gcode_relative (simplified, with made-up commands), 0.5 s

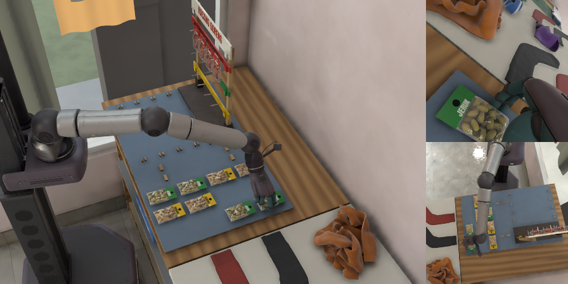R 768 -195 33, 0 0 -100, 26 -97 0, 51, tips 15 11 125, 23 77 126, 6 77 125, -10 40 65, -21 39 59. Base. Camera 360 -1272 1501, 14 69 -72, 98 -18 1

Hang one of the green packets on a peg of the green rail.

G91 G1 X-1.8 Y4.1 Z17.9 A0.0 B0.0 C0.0 S33.9
M100 (index) 0.0 -0.9 -0.2
M100 (middle) 0.0 -1.3 -0.7
M100 (ring) 0.1 0.0 -4.3
M100 (little) -0.3 0.5 -3.1
